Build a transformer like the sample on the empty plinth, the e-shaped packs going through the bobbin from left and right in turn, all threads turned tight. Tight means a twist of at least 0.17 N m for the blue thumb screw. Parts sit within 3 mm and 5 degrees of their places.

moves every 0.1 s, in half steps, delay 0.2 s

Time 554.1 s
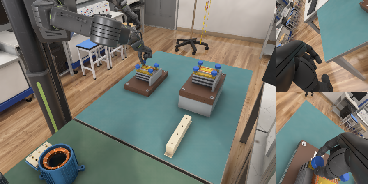C536 R503633497500600500569499572008t509525605i518554606m506537559r492534554l482534549e469560412 L488615589500600500404500528016t514480590i514441592m505464562r492466555l482467550e403555635

Rt502499499i500502500
Rt501496499i499505500
R497500500t500495500
Rt495497500i505502500
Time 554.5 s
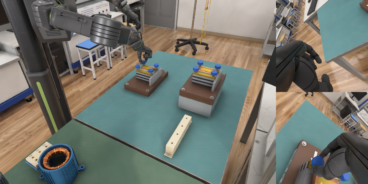C536 R503633497500600500569500572011t515522605i512556606m506537559r492534554l482534549e469561412 L488615589500600500404500528016t514480590i514441592m505464562r492466555l482467550e403555635

Rt487501500i511499500
Rt484506500i515494500
Rt488508500i511493500
Rt497510500i503490499
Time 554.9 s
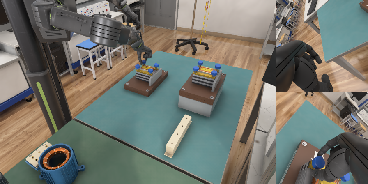C536 R503633497500600500570500572015t507520604i520559606m506537559r492534554l482534549e469561412 L488615589500600500404500528016t514480590i514441592m505464562r492466555l482467550e403555635

Rt508514499i494486497
Rt514517497i491482494
Rt516511498i492486495
Ri492487494
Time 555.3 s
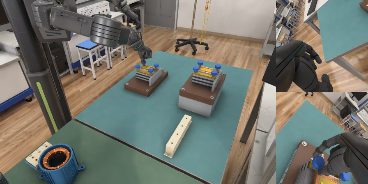C536 R503633497500600500570500572002t500528605i526549605m506537559r492534554l482534549e469561412 L488615589500600500404500528016t514480590i514441592m505464562r492466555l482467550e403555635

Rt515512497i491486493
Rt515514496
Rt514516494
Rt514517493i493484492
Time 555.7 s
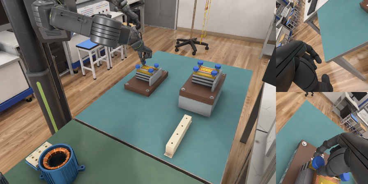C536 R503633497500600500569500572005t504526605i524550606m506537559r492534554l482534549e469561412 L488615589500600500404500528016t514480590i514441592m505464562r492466555l482467550e403555635

Rt514518493
Rt513519493i494483493
hold
Rt506500500i494502500
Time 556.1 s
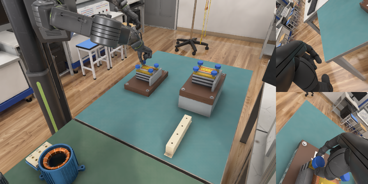C536 R503633497500600500569499572009t508524605i519553606m506537559r492534554l482534549e469561412 L488615589500600500404500528016t514480590i514441592m505464562r492466555l482467550e403555635

Rt505497500i495504500
Rt504496500i496505500
Rt499497499i501503499
Rt491499500i509500500
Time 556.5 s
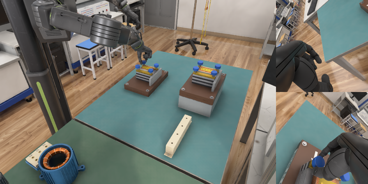C536 R503633497500600500569499572013t514521605i512558606m506537559r492534554l482534549e469561412 L488615589500600500404500528016t514480590i514441592m505464562r492466555l482467550e403555635

Rt485504500i514496500
Rt485507500i513493500
Rt493509499i506492499
Rt504513499i497488498
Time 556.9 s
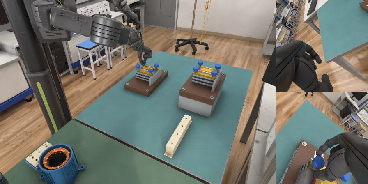C536 R503633497500600500570500572013t503521605i524557606m506537559r492534554l482534549e469561412 L488615589500600500404500528016t514480590i514441592m505464562r492466555l482467550e403555635

Rt513517498i492483495
Rt514517497i491483494
Rt516511498i492487495
Ri492487494
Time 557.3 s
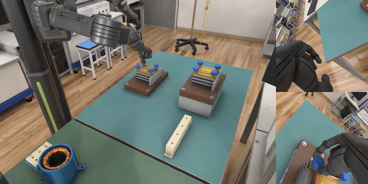C536 R503633497500600500570500572001t501529605i526549605m506537559r492534554l482534549e469561412 L488615589500600500404500528016t514480590i514441592m505464562r492466555l482467550e403555635

Rt515511496
Rt515514495i494485493
Rt515516494i494484493
Rt515517493i494484492
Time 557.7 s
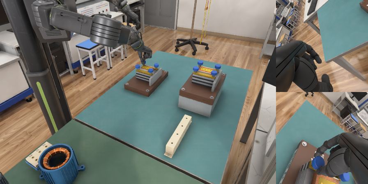C536 R503633497500600500569500572004t503527604i523551606m506537559r492534554l482534549e470561412 L488615589500600500404500528016t514480590i514441592m505464562r492466555l482467550e403555635

hold
Rt514519493i495482493
hold
Rt509497500i495503500
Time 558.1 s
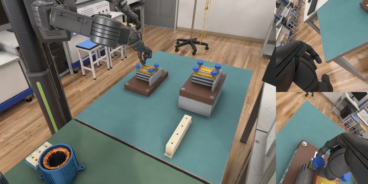C536 R503633497500600500569499572007t506525604i518553606m506537559r492534554l482534549e469561412 L488615589500600500404500528016t514480590i514441592m505464562r492466555l482467550e403555635

Rt507495500i499505500
Rt504496500i500505500
Rt495498500i506502500
Rt487502500i512498500
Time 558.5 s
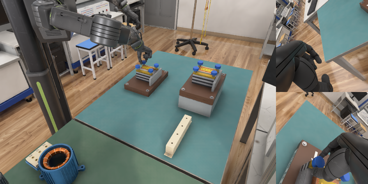C536 R503633497500600500569500572014t514520604i512558606m506537559r492534554l482534549e469561412 L488615589500600500404500528016t514480590i514441592m505464562r492466555l482467550e403555635

Rt485507500i515494500
Rt490509500i510492500
Rt500511500i501490499
Rt510515499i493485496
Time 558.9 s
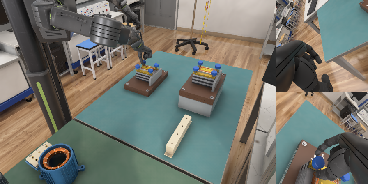C536 R503633497500600500570500572011t501523605i526556606m506537559r492534554l482534549e469561412 L488615589500600500404500528016t514480590i514441592m505464562r492466555l482467550e403555635

Rt514517496i490482493
Rt515510498i492487495
Ri492487494
Rt515511497
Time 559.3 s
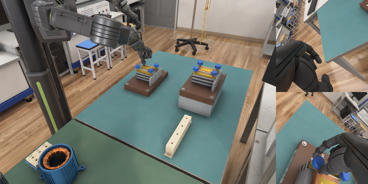C536 R503633497500600500570500572000t501530604i526549605m506537559r492534554l482534549e469561412 L488615589500600500404500528016t514480590i514441592m505464562r492466555l482467550e403555635

Rt516513496i493486493
Rt517514495i493485493
Rt517515494
Rt517517494i494484493
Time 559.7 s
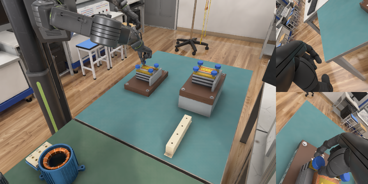C536 R503633497500600500569500572003t501528604i523551605m506537559r492534554l482534549e469561412 L488615589500600500404500528016t514480590i514441592m505464562r492466555l482467550e403555635

Rt517518494
hold
Rt511515495i499485494
Rt511505498i498495498
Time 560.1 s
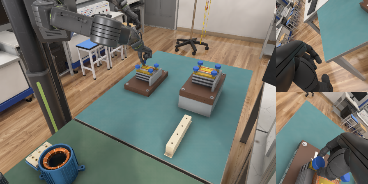C536 R503633497500600501569499572007t503526604i516553606m506537559r492534554l482534549e470561412 L488615589500600500404500528016t514480590i514441592m505464562r492466555l482467550e403555635

Rt512495501i497505500
Rt512494501i498506500
Rt507496501
Ri500502500
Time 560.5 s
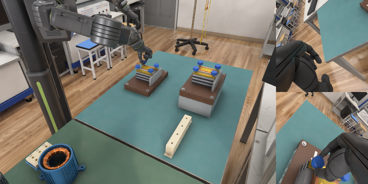C536 R503633497500600500569499572012t511522604i513557606m506537559r492534554l482534549e469561412 L488615588500600500404500528016t514480590i514441592m505464562r492466555l482467550e403555635

Rt498499500i501500500
Rt499500500i501500500
Ri499500500m500500501
Rt499499500i499500500m500500503r500500501l500500501
hold
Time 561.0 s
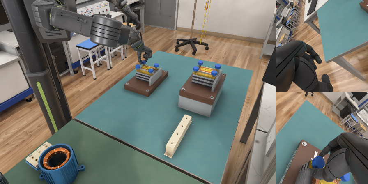C536 R503633497500600500570500572016t514519605i513560606m506537559r492534554l482534549e469561412 L488615589500600500404500528016t514480590i514441592m505464562r492466555l482467550e403555635

Rt499504500i500495500l500499501
Rt499505500i500494500
Rt500505500i501493500
Rt500501500i501497500
Rt501514496i502485495m500500499r500500499l501500499
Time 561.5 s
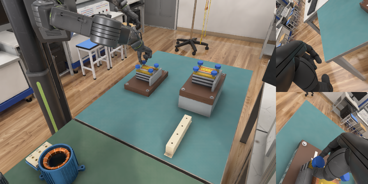C536 R503633497500600500570500572012t513522605i512556606m506537562r492534555l482533550e469561412 L488615589500600500404500528016t514480590i514441592m505464562r492466555l482467550e403555635

Rt503526490i505473488m500500497r500500498l501500498
Rt504534484i507466482r500500497
Rm500500497l501500498
R497500497499502501500t504534484m500500497r500500498l501500498
R499500499499514501500r500500498
R497498500500528500500m500500497r500500498l500500498e504508507
R497498500500538500500
